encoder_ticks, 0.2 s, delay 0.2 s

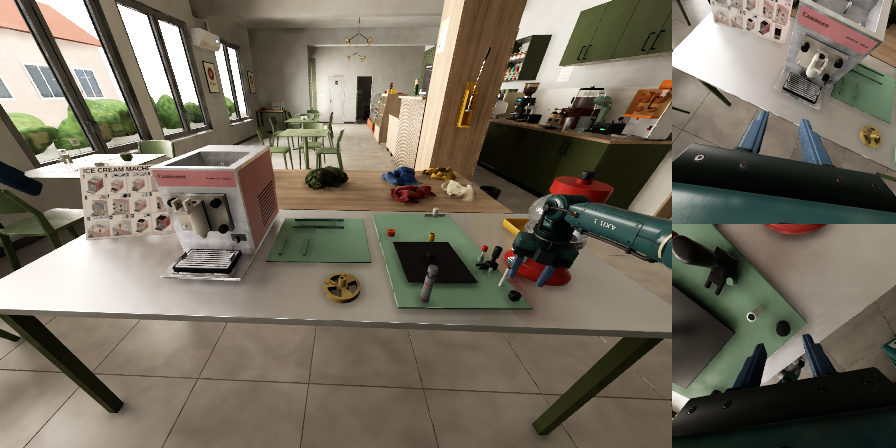R joints 95 69 -108 53 -80 80 27, 456 -618 97, 0 0 -100, -70 -71 0, 51. L joints 147 68 -119 100 -86 76 30, 511 380 412, 64 0 -77, 0 -100 0, 43. Torso joints 375. Base. Camera 118 -19 527, 85 -18 -50, -20 -98 0
3126,2833,814,2649,1140,2957,2358,51,3726,2816,690,3183,1075,2915,2386,43,375,0,0,2048

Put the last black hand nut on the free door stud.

3105,2826,814,2642,1148,2938,2353,51,3726,2816,690,3183,1075,2915,2386,43,375,0,0,2048
